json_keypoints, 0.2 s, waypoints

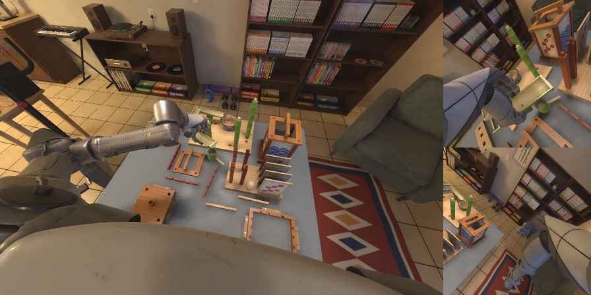R 472 -439 590, 0 0 -100, 99 17 0, 104, tips 9 -10 133, 25 112 135, 6 113 135, -11 113 131. L 533 201 233, -1 0 -100, -89 46 0, 34, tips 14 -23 134, 25 -73 135, 7 -74 135, -11 -76 131. Base. Head 12 55. Camera 125 14 771, 56 12 -82, 21 -98 0
{"right": {"points": [472.4, -439.8, 710.1, 411.3, -450.1, 590.1, 533.2, -428.8, 590.0], "thumb": [8.7, -10.1, 133.0], "index": [24.9, 112.3, 134.9], "middle": [6.5, 112.7, 135.3], "ring": [-11.4, 113.2, 131.3]}, "left": {"points": [533.2, 201.0, 353.1, 508.3, 213.1, 233.2, 556.8, 188.3, 233.0], "thumb": [14.1, -23.2, 133.8], "index": [25.0, -73.3, 135.5], "middle": [6.8, -74.4, 135.1], "ring": [-11.5, -76.2, 131.2]}, "base": [0.0, 0.0, 0.000], "head": [0.208, 0.960]}

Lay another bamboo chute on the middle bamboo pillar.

{"right": {"points": [471.9, -439.9, 710.0, 411.2, -450.4, 589.9, 533.0, -428.7, 590.1], "thumb": [8.8, -9.9, 133.1], "index": [24.9, 112.2, 134.9], "middle": [6.5, 112.7, 135.4], "ring": [-11.4, 113.0, 131.4]}, "left": {"points": [573.4, 199.2, 373.1, 554.6, 205.4, 253.1, 592.9, 192.9, 253.2], "thumb": [15.2, -45.7, 128.6], "index": [23.7, -62.1, 131.9], "middle": [6.6, -67.2, 132.9], "ring": [-11.4, -73.2, 130.7]}, "head": [0.210, 0.960]}
